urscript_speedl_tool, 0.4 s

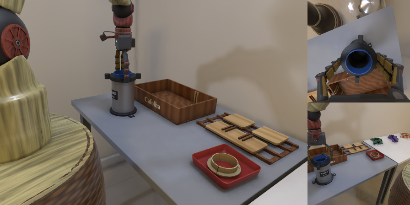R -120 286 986, 0 100 0, -31 0 95, 112. Camera 448, 2 38 93, 100 -4 0

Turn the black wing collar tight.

speedl(in_tool([0.002, -0.001, 0.001, 0.00, 0.00, 2.00]), a=5)
rq_move(56)
